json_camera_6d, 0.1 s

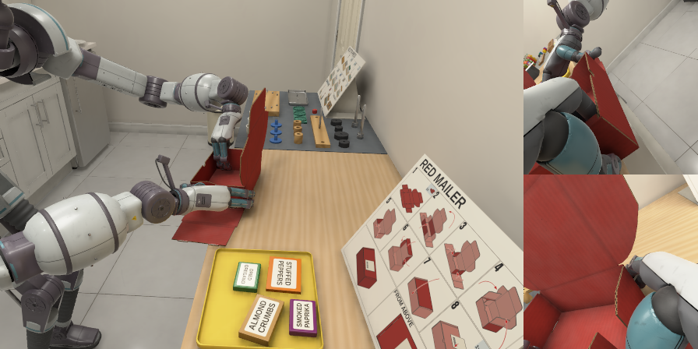R -119 49 1085, 8 -4 100, 99 15 -7, 119, tips 20 -43 132, 29 149 139, 6 144 146. L -121 -37 1287, 11 93 36, 21 -37 90, 4, tips 21 -49 152, 29 -74 153, 6 -74 154. Base. Camera 1460, 3 -88 -47
{"right": {"position": [-0.119, 0.049, 1.085], "rotation": [0.145, -0.988, -0.055, 0.986, 0.149, -0.072], "gripper": 0.119, "thumb": [0.020, -0.043, 0.132], "index": [0.029, 0.149, 0.139], "middle": [0.006, 0.144, 0.146]}, "left": {"position": [-0.121, -0.037, 1.287], "rotation": [-0.973, 0.021, 0.230, 0.206, -0.373, 0.905], "gripper": 0.004, "thumb": [0.021, -0.049, 0.152], "index": [0.029, -0.074, 0.153], "middle": [0.006, -0.074, 0.154]}, "base": [0.000, 0.000, 0.000]}

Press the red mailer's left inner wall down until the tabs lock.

{"right": {"position": [-0.118, 0.049, 1.087], "rotation": [0.149, -0.987, -0.055, 0.985, 0.153, -0.083], "gripper": 0.119, "thumb": [0.021, -0.037, 0.135], "index": [0.029, 0.148, 0.141], "middle": [0.006, 0.139, 0.148]}, "left": {"position": [-0.119, -0.035, 1.288], "rotation": [-0.974, 0.022, 0.226, 0.202, -0.372, 0.906], "gripper": 0.000, "thumb": [0.023, -0.068, 0.145], "index": [0.029, -0.065, 0.150], "middle": [0.006, -0.067, 0.151]}, "base": [0.000, 0.000, 0.000]}
